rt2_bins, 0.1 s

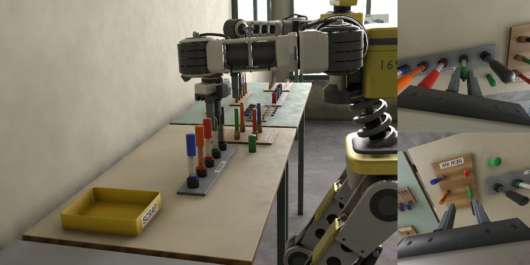R 358 -273 162, 0 0 -100, 2 100 0, 40. L 388 -62 119, 0 0 -100, -41 -91 0, 17. Base. Camera 73 1201 464, 27 -92 -28, -96 -26 -5

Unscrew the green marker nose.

0 128 128 128 128 128 128 163 128 128 128 127 129 173 255 128 128 128
